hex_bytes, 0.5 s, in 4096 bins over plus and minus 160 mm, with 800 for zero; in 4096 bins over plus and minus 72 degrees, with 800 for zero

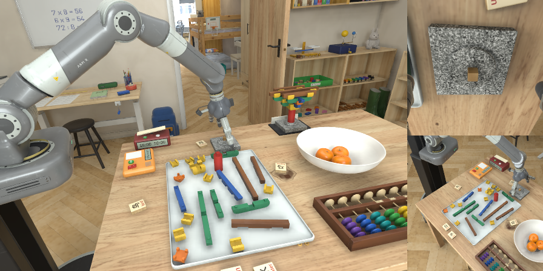R 62 483 976, 16 98 11, -21 -8 97, 152, tips 0 -90 177, 30 124 157, 0 89 179, -30 124 157. Base. Camera 552, -3 45 89, 100 7 0

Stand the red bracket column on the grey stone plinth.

7EC80A79B800800800000800800800800800800800800800800800800800800800
